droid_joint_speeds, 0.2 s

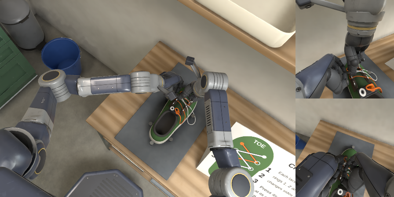R joints 6 82 -78 46 83 -81 53, 588 19 134, -52 34 -78, 82 -6 -57, 0, tips 17 37 106, 19 53 108, 7 44 66, -10 41 59, -21 40 53. L joints 32 63 -76 89 41 -61 60, 594 37 135, 6 -37 -93, -100 1 -6, 0, tips 17 -38 107, 19 -53 108, 6 -44 68, -10 -41 60, -22 -40 54. Torso joints 565. Base. Camera 197 -62 1011, 32 18 -93, 62 -78 6

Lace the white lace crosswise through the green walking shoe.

[0.00, 0.00, 0.00, 0.00, 0.00, 0.00, 0.00, 0.99, 0.000, 0.000, 0.000, 0.000, 0.000, 0.000, 0.000, 0.000, -0.009, 0.000, 0.004, -0.008, -0.001, 0.007, -0.011, 0.00, 0.00, 0.00, 0.00, 0.00, 0.00, 0.00, 0.99, -0.001, 0.015, 0.000, -0.001, -0.015, 0.001, 0.000, 0.000, -0.009, 0.000, -0.002, -0.007, 0.000, 0.000, 0.000, 0.000, 0.000, 0.000, 0.00]
